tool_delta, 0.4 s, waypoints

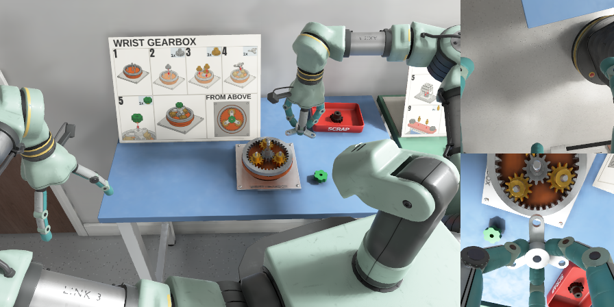R 175 675 731, 0 100 0, 19 0 98, 22, tips 0 -19 146, 16 9 146, -17 10 146. L -343 626 460, 0 100 0, 95 0 31, 142, tips 0 82 147, 71 -41 147, -71 -41 147. Camera 803, -1 73 68, 100 1 0

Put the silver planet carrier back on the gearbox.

R576456489500501477485t500514494i482490489m518490489 L500500500
